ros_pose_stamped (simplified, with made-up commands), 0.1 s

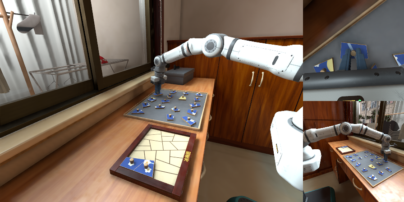R 817 -219 37, 16 -5 -99, -34 -94 -1, 12. Camera 289 633 369, 53 -76 -37, -83 -56 -3
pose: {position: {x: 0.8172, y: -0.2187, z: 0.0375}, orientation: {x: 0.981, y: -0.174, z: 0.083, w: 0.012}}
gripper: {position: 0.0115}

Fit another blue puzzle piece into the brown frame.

pose: {position: {x: 0.8104, y: -0.2083, z: 0.0570}, orientation: {x: 0.985, y: -0.152, z: 0.078, w: 0.010}}
gripper: {position: 0.0003}
